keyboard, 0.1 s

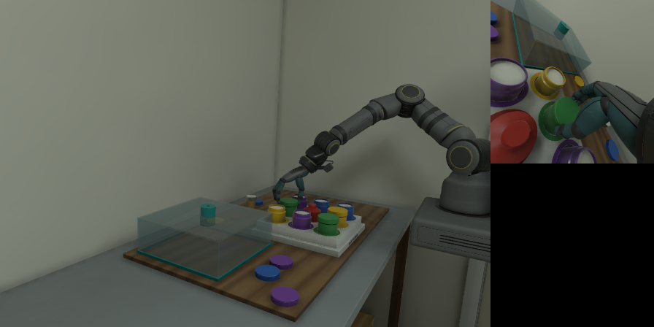R 150 322 1132, -3 100 -2, -100 -3 -6, 49, tips 13 9 105, 18 71 105, 3 70 105. Base. Camera 420, 1 18 98, 100 -4 0

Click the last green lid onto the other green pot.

> a1 r4 x15
